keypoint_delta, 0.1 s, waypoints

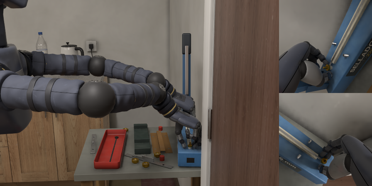R 161 453 1072, 7 100 0, 100 -7 -2, 19, tips 15 30 124, 24 64 125, 6 65 125, -9 41 61, -22 40 55. L 187 454 1319, 18 90 40, -94 3 35, 9, tips 14 -31 124, 16 -64 125, 7 -44 68, -10 -41 61, -22 -40 55. Base. Camera 525, -1 24 97, 100 2 0

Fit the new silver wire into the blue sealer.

R500501500487501500512499500t500491500i500503500m500502500r500500502l501499503 L500500500496501502505501499t501502500i500500500m500500500r500500500l500500500 B500500500
